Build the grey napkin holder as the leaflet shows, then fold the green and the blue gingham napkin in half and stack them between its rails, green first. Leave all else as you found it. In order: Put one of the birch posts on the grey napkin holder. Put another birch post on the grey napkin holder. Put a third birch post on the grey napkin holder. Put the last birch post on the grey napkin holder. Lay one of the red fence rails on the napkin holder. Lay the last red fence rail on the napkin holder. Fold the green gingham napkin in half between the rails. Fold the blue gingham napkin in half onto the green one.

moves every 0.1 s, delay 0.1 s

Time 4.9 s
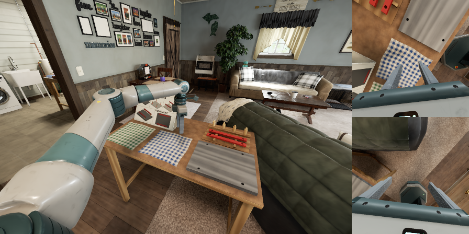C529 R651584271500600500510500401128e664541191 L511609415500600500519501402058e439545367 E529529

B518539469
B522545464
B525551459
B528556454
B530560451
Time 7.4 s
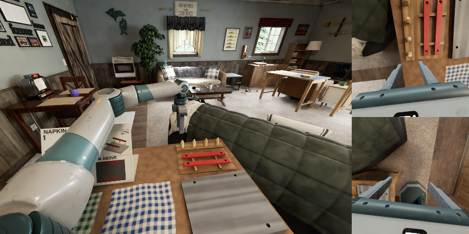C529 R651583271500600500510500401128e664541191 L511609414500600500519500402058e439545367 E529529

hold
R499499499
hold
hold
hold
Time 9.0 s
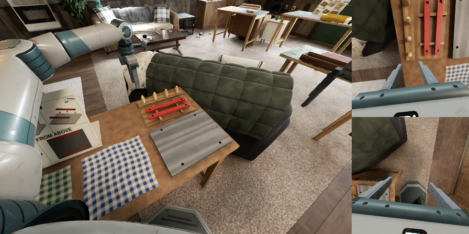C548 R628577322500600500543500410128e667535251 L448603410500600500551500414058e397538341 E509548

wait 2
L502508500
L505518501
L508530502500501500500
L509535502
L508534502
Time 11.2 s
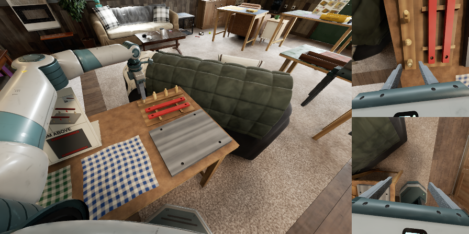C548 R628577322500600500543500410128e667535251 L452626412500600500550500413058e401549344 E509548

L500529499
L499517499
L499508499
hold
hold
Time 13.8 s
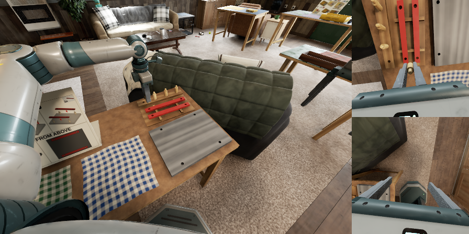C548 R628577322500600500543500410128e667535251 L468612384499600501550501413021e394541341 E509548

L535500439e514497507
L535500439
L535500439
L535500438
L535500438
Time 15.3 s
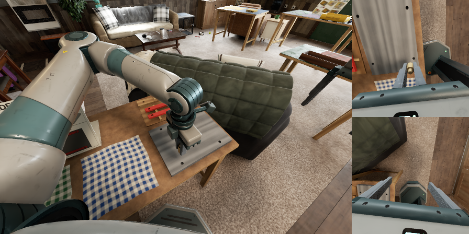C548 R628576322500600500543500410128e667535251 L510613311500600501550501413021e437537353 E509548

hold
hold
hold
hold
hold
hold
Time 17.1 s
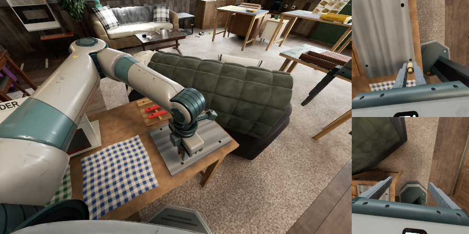C548 R628576322500600500543500410128e667535251 L511619309500600500550500413021e440541354 E509548

L499532498
L499527499
L499521499
L499517499
L499515499
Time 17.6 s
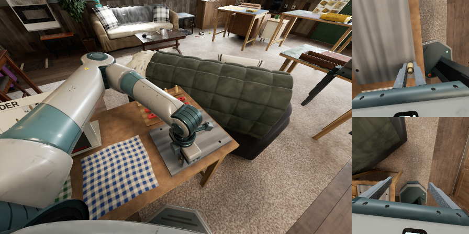C548 R628576322500600500543500410128e667535251 L511632309500600500550500413021e441551354 E509548

L499513499
L499509499
hold
hold
hold
L499501500500500500538
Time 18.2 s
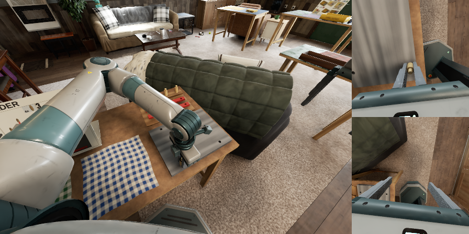C548 R628576322500600500543500410128e667535251 L511635309500600500550500413021e441555354 E509548

hold
hold
hold
L499498499
hold
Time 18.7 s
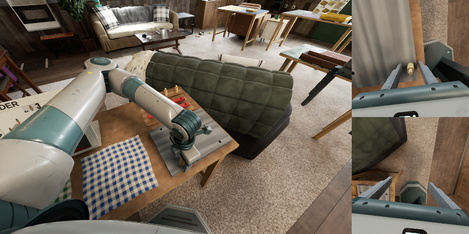C548 R628576322500600500543500410128e667535251 L511636309500600500550500413059e441555354 E509548

hold
hold
L499486499
L499471499
L499453500
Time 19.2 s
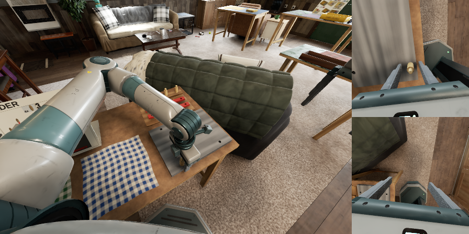C548 R628576322500600500543500410128e667535251 L511634309500600500550500413059e441555354 E509548

L497445504
L491451520e476460497
L484465538
L478482553
L475493560
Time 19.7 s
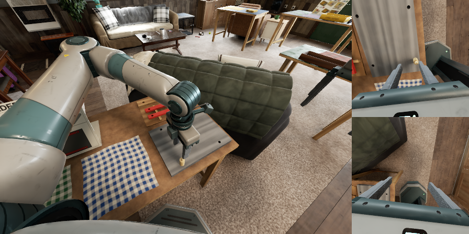C548 R628577322500600500543500410128e667535251 L508616317500600500550500413059e434540353 E509548

L475498563
L475499563
L476499562
L475499562
L475499563
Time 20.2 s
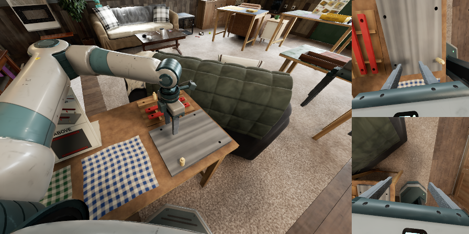C548 R628577322500600500543500410128e667535251 L499615344500600499550499413059e415541349 E509548

L475499563e483500494
L475498563
L475498563
L475498563
L476499562
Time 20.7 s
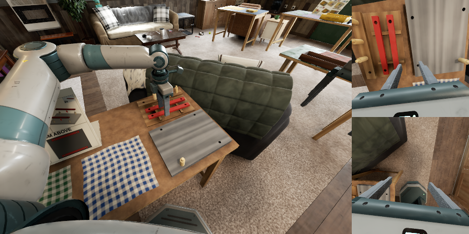C548 R628577322500600500543500410128e667535251 L488614371500600499550499413059e407541346 E509548

L476499563
L476499562e512501505
L476499563
L476499562
L476502561
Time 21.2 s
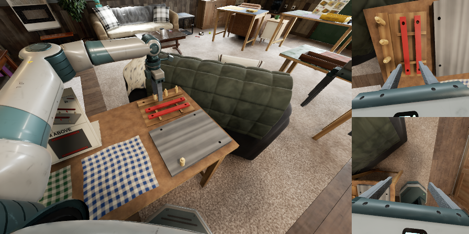C548 R628577322500600500543500410128e667535251 L478614398501600499550499413059e409542347 E509548

L478506558
L482511547
L487514534
L493511519
hold
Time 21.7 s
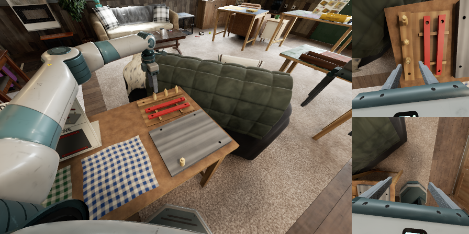C548 R628577322500600500543500410128e667535250 L470618419501600499550499413059e419546350 E509548

hold
hold
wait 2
L499500499
hold
hold
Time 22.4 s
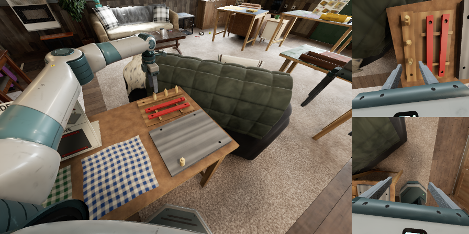C548 R628577322500600500543500410128e667535251 L470619420500600500550500413059e420547351 E509548

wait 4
L499511499
L499523499e506511502
L499535499
L499538499
L499535499
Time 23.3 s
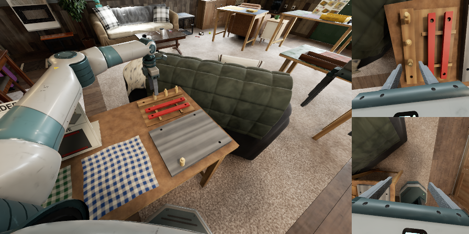C548 R628577322500600500543500410128e667535251 L470625420500600500550500413059e421550351 E509548

L499529498
L500517499
hold
L499501499
hold
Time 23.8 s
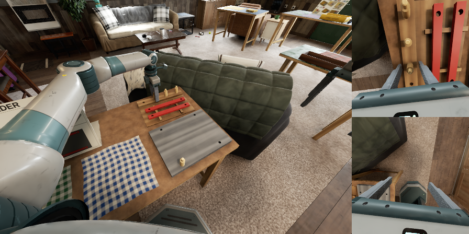C548 R628577322500600500543500410128e667535250 L470637420500600500550500413059e422556351 E509548

hold
L499499499500500500460
L499499499500500500460
L499499499500500500460
L499499499500500500474
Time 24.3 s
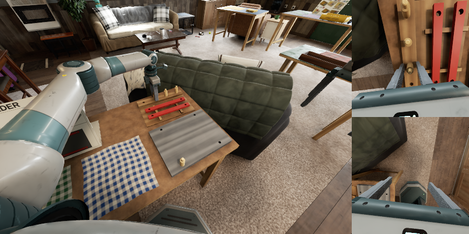C548 R628577322500600500543500410128e667535251 L470637420500600500550500413026e421557351 E509548

hold
hold
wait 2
L499486499
L499472499
L500453499e500475501
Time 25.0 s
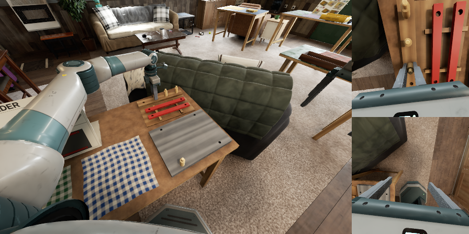C548 R628577322500600500543500410128e667535250 L470635420500600500550500413021e421556351 E509548

L502445496e501471501
L513445486e499470499
L525454474e500475499
L538472462e503483500
L545486455
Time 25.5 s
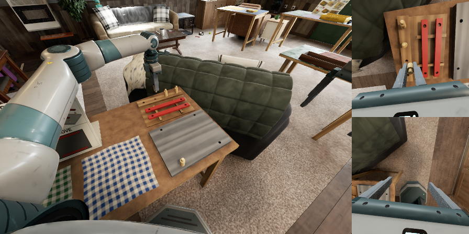C548 R628577322500600500543500410128e667535251 L476614415500600501550501413021e419544350 E509548

L549496451
L550499450
L551499450
L551499450e524497505
L551499450
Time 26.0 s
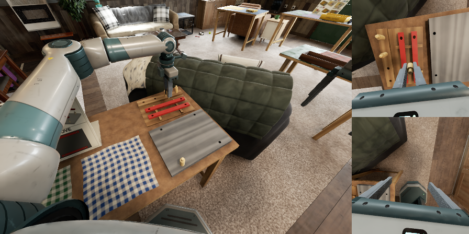C548 R628577322500600500543500410128e667535251 L497612395500600501550501413021e422541351 E509548

L551499450
L550499450
L550499450
L550499450e538497503
L551499450
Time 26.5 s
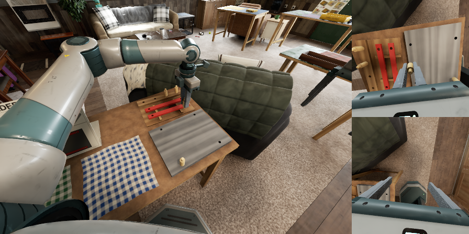C548 R628577322500600500543500410128e667535251 L519612374500600501550501413021e434540353 E509548

L551498451
L551499451
L550499450
L550499450
L549499451e552499493
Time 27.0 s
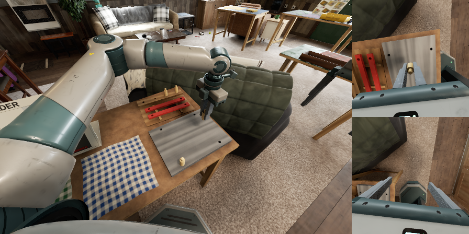C548 R628577322500600500543500410128e667535251 L541612353500600500550501413021e454539353 E509548

L547501453e551500491
L539506461e543502491
L528511471
L515510484
hold
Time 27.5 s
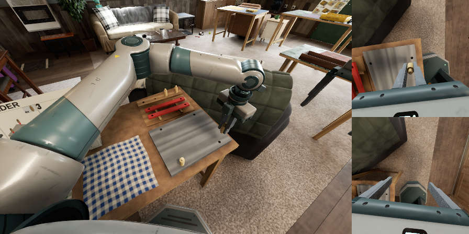C548 R628577322500600500543500410128e667535251 L558614336499600500550500413021e473539350 E509548

hold
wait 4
L499499499
hold
hold
L499509499
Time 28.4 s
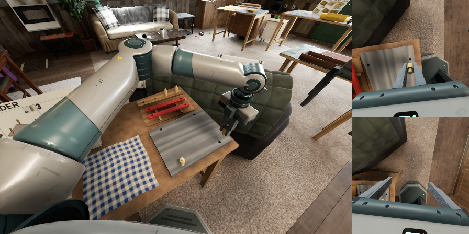C548 R628577322500600500543500410128e667535251 L559615335500600500550500413021e475540349 E509548

L499520500
L499531500
L499535500
L499532500
L499527499
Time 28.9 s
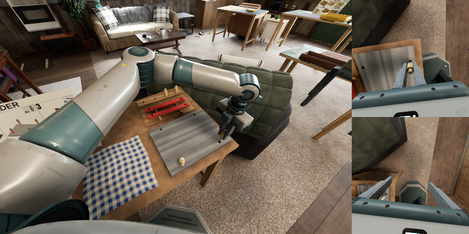C548 R628577322500600500543500410128e667535251 L559626336500600500550500413021e476546349 E509548

L499520499
L499517499
L499514499
L499513499
L499509499
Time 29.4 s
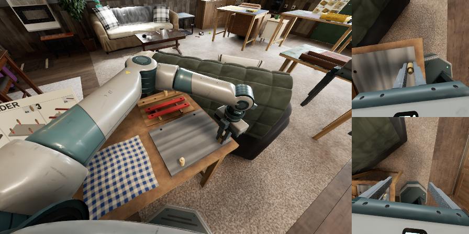C548 R628577322500600500543500410128e667535251 L559634336500600500550500413021e476552349 E509548

Le503502499
hold
hold
hold
hold
hold
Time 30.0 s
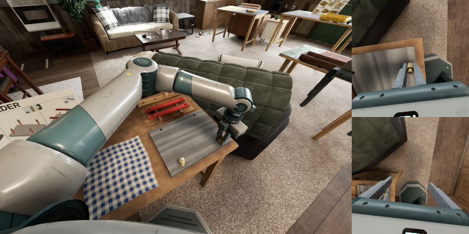C548 R628578322500600500543500410128e667535251 L559637336500600500550500413021e476554349 E509548

L499500499500500500538
hold
L499499499
hold
hold
hold
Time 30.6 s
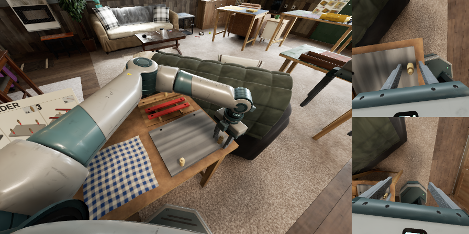C548 R628577322500600500543500410128e667535251 L559637335500600500550500413059e476554349 E509548

L499486500
L499471500
L498453501
L495445503e494465501
L486450516501500499500e481470504
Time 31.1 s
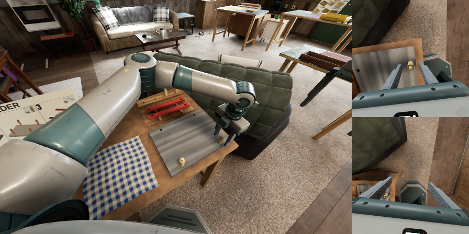C548 R628577322500600500543500410128e667535251 L559629336500600500550500413059e476549349 E509548

L475464531501500497500e467480507
L465481544502500497500e455493509
L460492551502500496500e453498508
L459497552503500496500
L459498552503500496500
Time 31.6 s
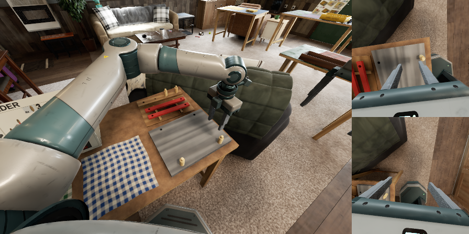C548 R628577322500600500543500410128e667535251 L549614349504600502550500413059e462540352 E509548

L459498552503500496500
L459498552502500496500
L459499553502500496500
L459499553503500496500
L459499553503500496500e466505498
